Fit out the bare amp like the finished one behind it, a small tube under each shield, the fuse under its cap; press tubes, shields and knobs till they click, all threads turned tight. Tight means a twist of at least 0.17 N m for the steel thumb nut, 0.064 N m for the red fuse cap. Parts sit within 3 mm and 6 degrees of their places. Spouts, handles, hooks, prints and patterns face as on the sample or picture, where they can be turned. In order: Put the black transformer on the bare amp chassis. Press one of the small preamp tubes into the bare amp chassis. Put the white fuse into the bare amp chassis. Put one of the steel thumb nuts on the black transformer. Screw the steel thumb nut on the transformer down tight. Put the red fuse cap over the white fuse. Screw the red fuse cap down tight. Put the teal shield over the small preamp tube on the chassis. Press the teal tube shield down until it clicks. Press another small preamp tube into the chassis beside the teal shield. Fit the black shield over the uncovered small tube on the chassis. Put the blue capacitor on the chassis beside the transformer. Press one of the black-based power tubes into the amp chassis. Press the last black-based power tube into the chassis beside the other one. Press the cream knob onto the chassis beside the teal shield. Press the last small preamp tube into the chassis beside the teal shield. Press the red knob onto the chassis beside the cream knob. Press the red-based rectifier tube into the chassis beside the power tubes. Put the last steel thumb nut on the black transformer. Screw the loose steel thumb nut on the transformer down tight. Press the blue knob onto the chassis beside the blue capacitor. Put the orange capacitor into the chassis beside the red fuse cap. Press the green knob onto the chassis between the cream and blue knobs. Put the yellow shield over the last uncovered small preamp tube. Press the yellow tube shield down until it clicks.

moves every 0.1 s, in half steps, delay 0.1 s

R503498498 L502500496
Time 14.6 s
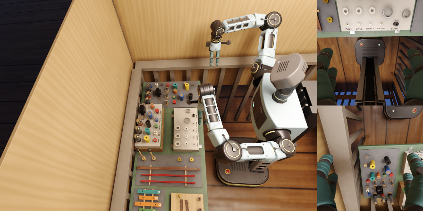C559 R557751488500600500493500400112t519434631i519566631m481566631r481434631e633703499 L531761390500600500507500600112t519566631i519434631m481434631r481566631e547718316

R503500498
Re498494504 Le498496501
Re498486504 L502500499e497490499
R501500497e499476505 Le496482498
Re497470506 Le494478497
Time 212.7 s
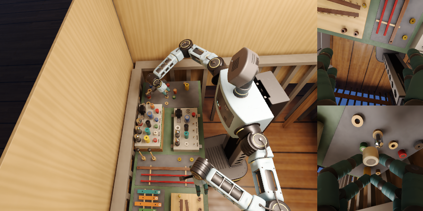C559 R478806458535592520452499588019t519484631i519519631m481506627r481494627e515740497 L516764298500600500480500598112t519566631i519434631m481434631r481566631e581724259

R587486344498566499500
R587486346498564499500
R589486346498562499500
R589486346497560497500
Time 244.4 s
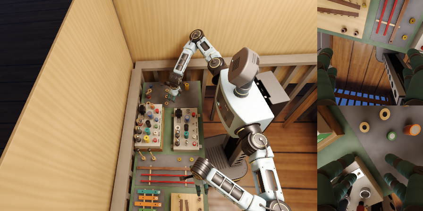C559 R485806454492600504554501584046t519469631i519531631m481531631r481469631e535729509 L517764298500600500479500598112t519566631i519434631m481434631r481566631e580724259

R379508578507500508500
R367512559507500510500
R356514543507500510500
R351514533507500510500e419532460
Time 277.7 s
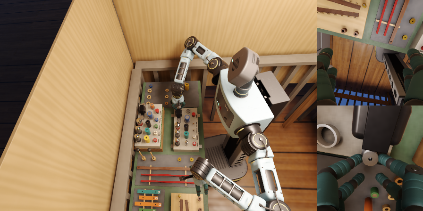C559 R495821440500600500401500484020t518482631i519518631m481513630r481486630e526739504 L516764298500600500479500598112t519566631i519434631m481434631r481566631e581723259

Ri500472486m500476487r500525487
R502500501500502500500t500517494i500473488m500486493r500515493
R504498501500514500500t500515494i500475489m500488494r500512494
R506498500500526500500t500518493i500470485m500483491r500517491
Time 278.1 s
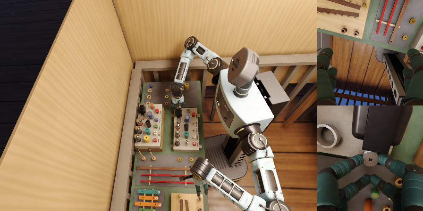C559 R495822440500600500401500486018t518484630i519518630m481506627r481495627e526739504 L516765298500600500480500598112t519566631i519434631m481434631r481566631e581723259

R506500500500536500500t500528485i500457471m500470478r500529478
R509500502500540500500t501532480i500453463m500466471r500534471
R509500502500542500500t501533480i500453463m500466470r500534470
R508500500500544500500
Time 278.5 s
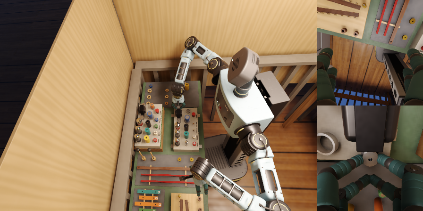C559 R496822440500600500400500507016t518484630i519517630m481505626r481495626e527739504 L516764298500600500479500598112t519566631i519434631m481434631r481566631e581723259

R508500500500544500500m500466470r500534470
R508498500500542500500
R506498500500534500500
R506500500500526500500
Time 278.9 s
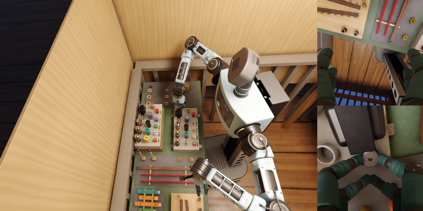C559 R497822439500600500404500529016t518484630i519517630m481505626r481495626e527739504 L516765298500600500480500598112t519566631i519434631m481434631r481566631e581723259

R504500501500520500500
R504500501500516500500
R504500501500516500500
R504500499500516500500
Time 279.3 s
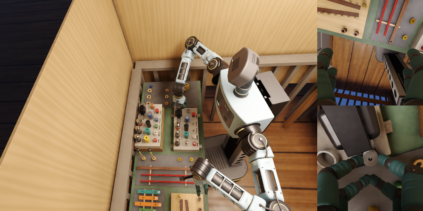C559 R498822439500600500408499539017t518484630i519517630m481505626r481495626e527739504 L516764298500600500480500598112t519566631i519434631m481434631r481566631e581723259

R504498499500516500500
R501498498500516500500
R501498496498514501500
R501498496498514501500
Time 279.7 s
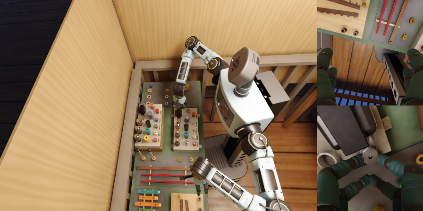C559 R499822440500600500412500547015t518485630i519516630m481505626r481495626e527739504 L517764298500600500480500598112t519566631i519434631m481434631r481566631e580723259

R501498496498514501500
R501498496500514500500
hold
hold
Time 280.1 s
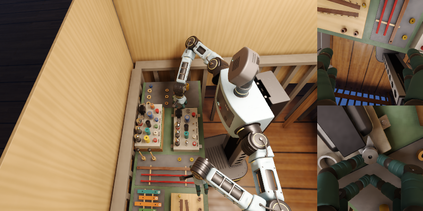C559 R499822440500600500415500552014t518485629i519516630m481505626r481495626e528739505 L517764298500600500480500598112t519566631i519434631m481434631r481566631e580723259

hold
hold
R496498495498498501500t501525486i500462475m500472479r500528479
R496496495498494501500t500509496i500485494m500490494r500511494
R496496495498490501500t500499500i500501500m500501500r500499500
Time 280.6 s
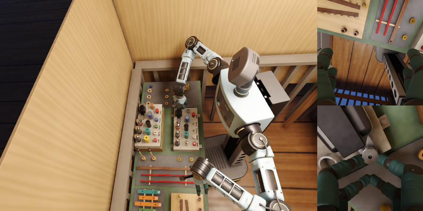C559 R499822440500600500415500552016t518484630i519516630m481505627r481495627e527739504 L517764298500600500480500598112t519566631i519434631m481434631r481566631e580723259

R497494497500484500500
R493494498500464500500t500498500i500502500m500502500r500497500
R492496500501442502500t500497500i500504500m500505501r500495501
R490498501501424502500t501494500i500506500m500512502r500488502
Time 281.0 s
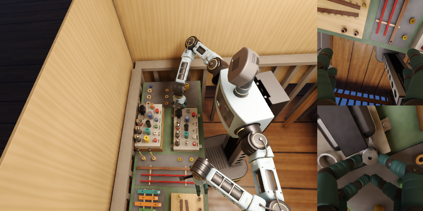C559 R498821439500600500407500537023t518480630i519520631m481508627r481491627e527739504 L516764298500600500479500598112t519566631i519434631m481434631r481566631e580723259

R489500503501416502500t501493501i500506500m500513503r500487503
R488500502500414500500t500497501i500503500m500511503r500489503
R490498501500418500500m500508502r500493502
R492498500500442500500t500501500i500499500r500496501
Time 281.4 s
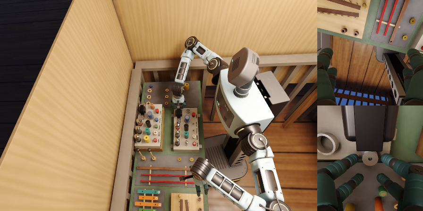C559 R496821440500600500400500496033t518475631i519525631m481520630r481480630e527739504 L516764298500600500479500598112t519566631i519434631m481434631r481566631e581723259

R496498499500468500500r500497501
R500500500
hold
Rr500499500
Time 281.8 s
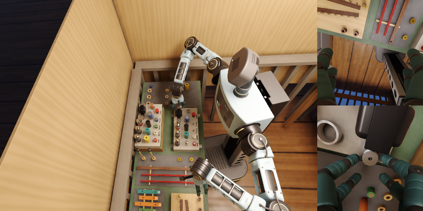C559 R495821440500600500403500476032t519476631i519524631m481523631r481476631e526739504 L516764298500600500480500598112t519566631i519434631m481434631r481566631e581723259

hold
Rt500505500i500496500m500496500r500506499
R502500499500504500500r500505500
R502502499i500496500r500505500
Rt500504500i500496500m500496500r500504500
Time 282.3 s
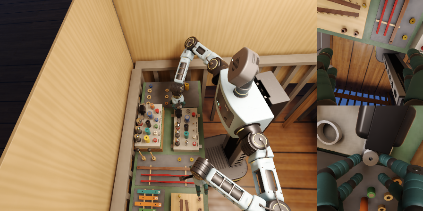C559 R495821439500600500403500478024t519480631i519521631m481520631r481481631e526739504 L516764298500600500480500598112t519566631i519434631m481434631r481566631e581723259

R502504501t500505499i500492498m500492498r500508498
Rt500517493i500474489m500475489r500525488
Rt500526486i500461476m500464477r500537476
Rt500523488i500465479m500473483r500527482
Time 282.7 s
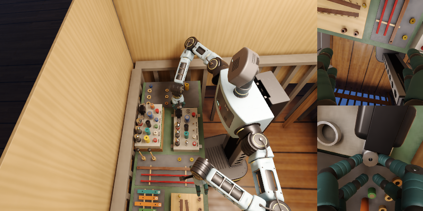C559 R495822440500600500402500478018t519484630i519518630m481506626r481495626e526740504 L516764298500600500480500598112t519566631i519434631m481434631r481566631e581723259

R502500499500508500500t500518492i500470484m500485491r500516491
R504498501500522500500t500516493i500473487m500488494r500513493e498496501
R506498500500534500500t500524487i500462475m500476484r500524483
R507498502500540500500t500530482i500455466m500469475r500531474
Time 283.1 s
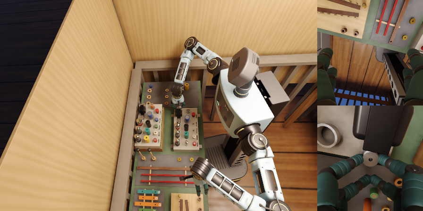C559 R495822440500600500401500485018t519484630i519518630m481506626r481495626e526739504 L516765298500600500480500598112t519566631i519434631m481434631r481566631e581723259

R508498500500544500500t500532480i500453463m500467472r500533472
R508498500500544500500i500454464
R508498500500546500500
R508498500500546500500
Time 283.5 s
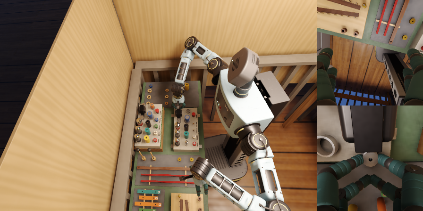C559 R497822440500600500401500512016t518485629i519517630m481505626r481496626e526739504 L516764298500600500480500598112t519566631i519434631m481434631r481566631e580724259

R508498500500542500500
R506498498500532500500
R504498499498524501500
R500500500500496500500
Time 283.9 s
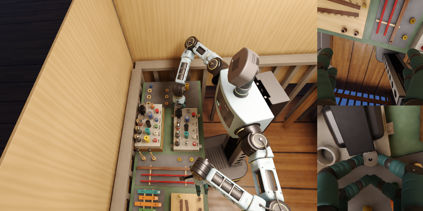C559 R497822439500600500405500530016t518485629i519517630m481505626r481496626e527739504 L516764298500600500479500598112t519566631i519434631m481434631r481566631e580724259

R501500502
hold
hold
hold
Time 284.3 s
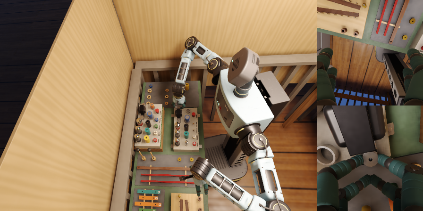C559 R497822439500600501403500526016t518485629i519517630m481505626r481496626e527739504 L516765298500600500480500598112t519566631i519434631m481434631r481566631e580724259

R500498500500498500500t501525487i500462475m500474481r500526480
R500496500498494501500t500509497i500485495m500490495r500510495
R498494501498492501500t500499500i500501500m500501500r500499500
R498494501498490501500t500497500i500503500m500503500r500497500
R500494500t500496500i500505500m500504500r500496500
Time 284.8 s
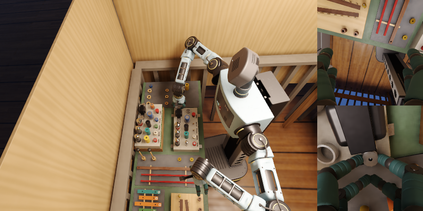C559 R497821439500600500403500523020t518483630i519518631m481507627r481494627e527739504 L516764298500600500480500598112t519566631i519434631m481434631r481566631e580724259

R501492502500496500500t500494500i500506500m500511502r500488502
R497476505t501493501i500504501m500513504r500486504
R490460516t501495501i500503500m500513504r500486504
R467458541504504499500m500509503r500490503
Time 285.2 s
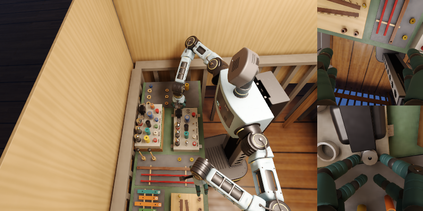C559 R497819440500600500402500520032t518476630i519524631m481517629r481483629e528737505 L516765298500600500480500598112t519566631i519434631m481434631r481566631e580724259

R440470572506508498500i500502500m500506501
R417490600510512497500
R402506617511514497500r500498500
R394514626511514497500
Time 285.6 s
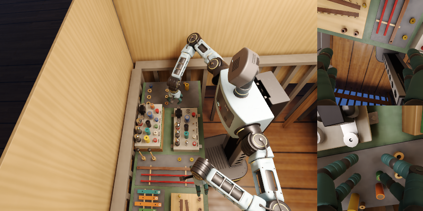C559 R487815452501600503403500525035t519474631i519525631m481525631r481476631e530734507 L517764298500600500480500598112t519566631i519434631m481434631r481566631e580724259

R393518629514514498500
R393520631514514498500
R393520631514514498500
R393520631514514498500
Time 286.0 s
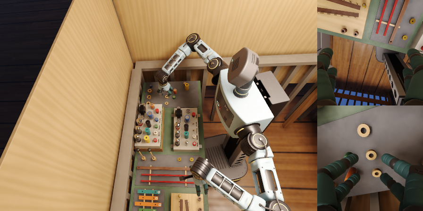C559 R469818473504599509405501532035t519474631i519525631m481525631r481475631e526736505 L516764298500600500480500598112t519566631i519434631m481434631r481566631e581724259

R393520629514514498500
R395520624512514498500
R407520614512512498500e424534442
R432524585510510499500
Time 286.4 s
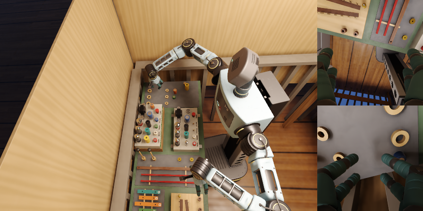C559 R451821494508599515408502540035t519474631i519525631m481525631r481475631e516742497 L516764298500600500480500598112t519566631i519434631m481434631r481566631e581724259

R456528555
R479522527
hold
R499504504
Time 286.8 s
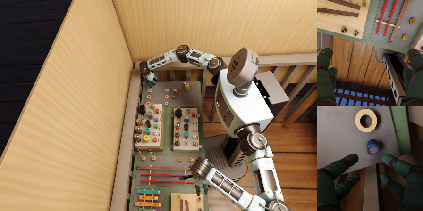C559 R443825503510598517410501544035t519474631i519525631m481525631r481475631e510745492 L516764298500600500480500598112t519566631i519434631m481434631r481566631e581724259

hold
hold
hold
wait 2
R501498498
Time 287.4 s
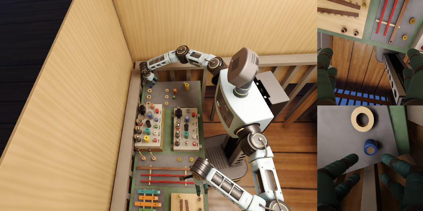C559 R443826503509598518410500543035t519474631i519525631m481525631r481475631e510745491 L516764298500600500480500598112t519566631i519434631m481434631r481566631e581724259

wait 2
R501508496
R500520494
R500530494502498499500
R501532498t500504500i500496500m500496500r500504500
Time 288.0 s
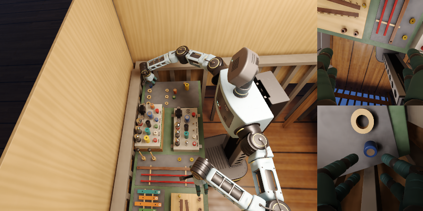C559 R443828503509598518410500543035t519474631i519525631m481525631r481475631e509747490 L516764298500600500480500598112t519566631i519434631m481434631r481566631e581724259

R502524499
R502514499500500500500t500504500i500496500r500504500
R502506499t500504500i500496500m500496500r500504500
R502504499t500504500i500496500m500496500r500504500
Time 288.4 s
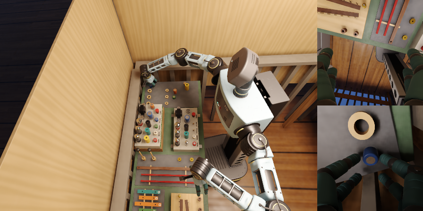C559 R443832503509598519410500543027t519479631i519522631m481521631r481478631e508748488 L516764298500600500480500598112t519566631i519434631m481434631r481566631e581724259

R502500499t500504500i500496500r500504500
R502498499t500501500
R502496499t500504499i500492498m500493498r500507498
R504492499t500508496i500486494m500488495r500513495
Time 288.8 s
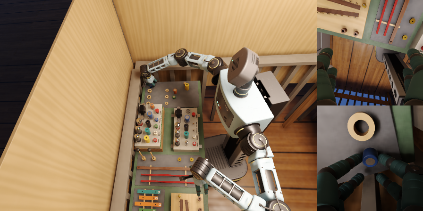C559 R443832503509598519410500543022t519481631i519520631m481518631r481482631e508748488 L516764298500600500479500598112t519566631i519434631m481434631r481566631e581724259

R506478494500502500500t500510496i500485494m500487495r500513495
R513464481500506500500t500511496i500484494m500489496r500511496
R531458451500516500500m500494498r500506498
R552458417500526500500
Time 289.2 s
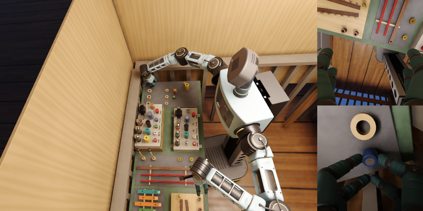C559 R444829501509598519410500544019t519482630i519518630m481507627r481494627e511746491 L516764298500600500480500598112t519566631i519434631m481434631r481566631e581724259

R569458391500536500500
R577456376500540500500
R582456371499544498500
R584456370499544498500
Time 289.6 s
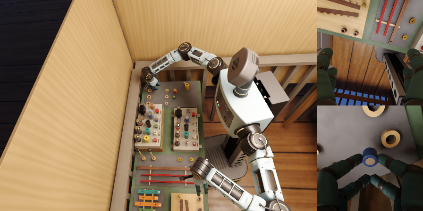C559 R452823486512598518419499558019t519483630i519518630m481507627r481494627e515743496 L516764298500600500479500598112t519566631i519434631m481434631r481566631e581724259

R581458373498542499500
R575462383498540499500
R561470406498532499500
R546478432499524498500
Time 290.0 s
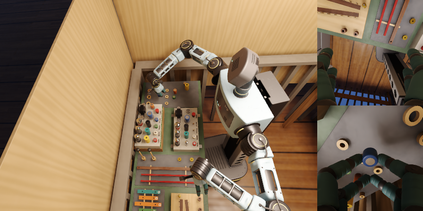C559 R466815463515598514436499577019t519483630i519518630m481507627r481494627e518741499 L516764298500600500479500598112t519566631i519434631m481434631r481566631e581724259

R528486460
hold
hold
hold
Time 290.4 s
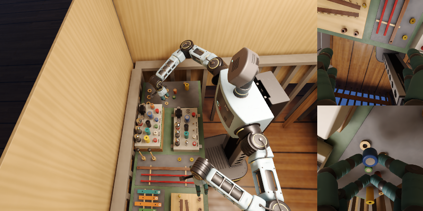C559 R471813457517598513443499582019t519483630i519518630m481507627r481494627e518741499 L516764298500600500480500598112t519566631i519434631m481434631r481566631e581724259

hold
B499501500
B492505500
B479512500
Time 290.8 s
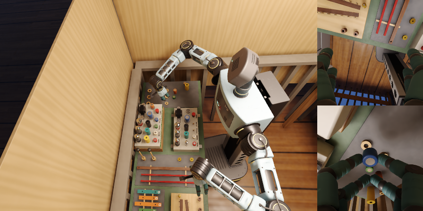C559 R471813456517598512443500582019t519483630i519518630m481507627r481494627e518741498 L517764298500600500480500598112t519566631i519434631m481434631r481566631e581724259

B466519500
B459523500
B459523500
B467519500
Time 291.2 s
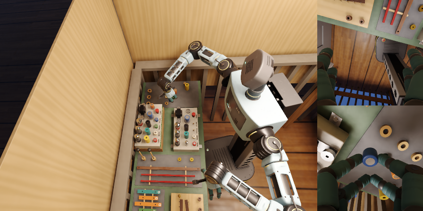C559 R491812450517598512443499582019t519483630i519518631m481507627r481494627e537741493 L537764292499600500479500598112t519566631i519434631m481434631r481566631e600724253

B482511500
hold
hold
hold
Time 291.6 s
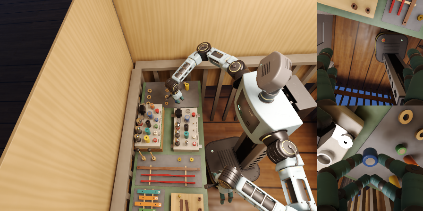C559 R494813449517598512443500582019t519483630i519518631m481507627r481494627e541741490 L540765290500600500480500598112t519566631i519434631m481434631r481566631e604723251

hold
hold
hold
hold
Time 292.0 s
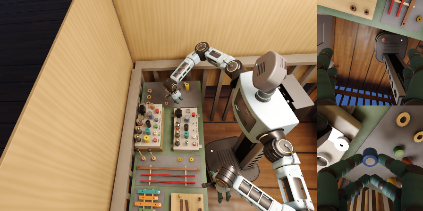C559 R495813449517598512443499582019t519483630i519518631m481507627r481494627e541741491 L541764290500600500479500598112t519566631i519434631m481434631r481566631e605724251

hold
R498502501
hold
hold
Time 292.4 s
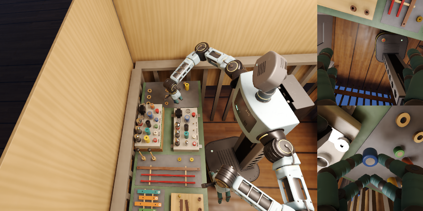C559 R494813449517598512443500582019t519483630i519518631m481507627r481494627e541741491 L540765290500600500480500598112t519566631i519434631m481434631r481566631e604724251

hold
hold
R505482494
R514464483500504500500
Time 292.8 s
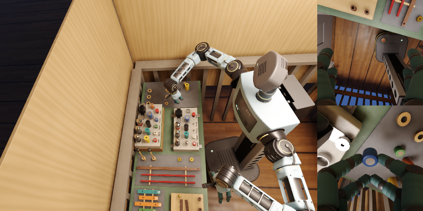C559 R495813448517598512443500582019t519483630i519518631m481507627r481494627e541741491 L540764290500600500480500598112t519566631i519434631m481434631r481566631e604724251

R536454452500516500500
R558456416500528500500
R578462386500540500500
R589466373498546501500
